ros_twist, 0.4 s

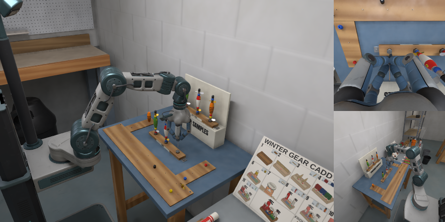R 523 -276 112, 0 0 -100, 70 72 0, 7, tips 0 -13 158, 13 0 158, 0 14 157, -13 0 158. Base. Camera -91 -1057 784, 50 72 -47, 82 -57 1

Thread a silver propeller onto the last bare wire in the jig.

twist: {linear: {x: 0.000, y: 0.000, z: -0.084}, angular: {x: 0.00, y: 0.00, z: 0.00}}
gripper: {position: 0.000}
thumb: {thumb_x: 0.000, thumb_y: 0.000, thumb_z: 0.000}
index: {index_x: -0.005, index_y: 0.003, index_z: -0.001}
middle: {middle_x: 0.000, middle_y: -0.003, middle_z: -0.002}
ring: {ring_x: 0.004, ring_y: 0.003, ring_z: -0.004}
cmd_vel: {linear: {x: 0.000, y: 0.000}, angular: {z: 0.000}}
